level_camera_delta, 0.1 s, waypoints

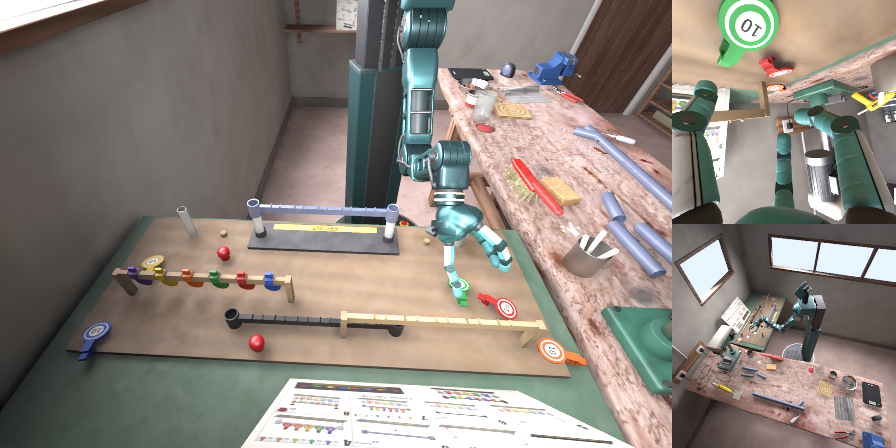R 326 498 377, 62 53 -58, 77 -55 33, 74, tips 0 -89 151, 20 12 152, -20 11 152. Base. Camera 612, 0 71 71, 100 -1 0

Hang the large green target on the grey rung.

R501501499500500501488t500521506i500500500m500500500
